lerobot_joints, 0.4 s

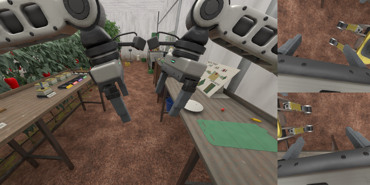R joints 104 32 -69 102 116 -100 -23, 373 -58 308, -5 27 -96, 98 20 0, 110. L joints 120 37 -85 111 121 -86 1, 348 59 306, 5 -27 -96, -98 -20 0, 110. Torso joints 409. Base. Camera 131 6 459, 87 5 -48, 6 -100 0
{"right_j1.pos": 104.3, "right_j2.pos": 31.6, "right_j3.pos": -69.5, "right_j4.pos": 101.5, "right_j5.pos": 115.8, "right_j6.pos": -99.8, "right_j7.pos": -23.2, "right_grip.pos": 100, "left_j1.pos": 119.5, "left_j2.pos": 36.8, "left_j3.pos": -84.5, "left_j4.pos": 111.5, "left_j5.pos": 120.9, "left_j6.pos": -86.2, "left_j7.pos": 0.8, "left_grip.pos": 100, "t1.pos": 409.2, "forward.pos": 0.0, "left.pos": 0.0, "turn_left.pos": 0.0}

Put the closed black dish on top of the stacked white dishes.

{"right_j1.pos": 104.3, "right_j2.pos": 31.7, "right_j3.pos": -69.4, "right_j4.pos": 101.6, "right_j5.pos": 115.8, "right_j6.pos": -99.8, "right_j7.pos": -23.2, "right_grip.pos": 100, "left_j1.pos": 119.6, "left_j2.pos": 36.8, "left_j3.pos": -84.5, "left_j4.pos": 111.5, "left_j5.pos": 121.0, "left_j6.pos": -86.3, "left_j7.pos": 0.8, "left_grip.pos": 100, "t1.pos": 409.2, "forward.pos": -25.8, "left.pos": -0.1, "turn_left.pos": -0.1}
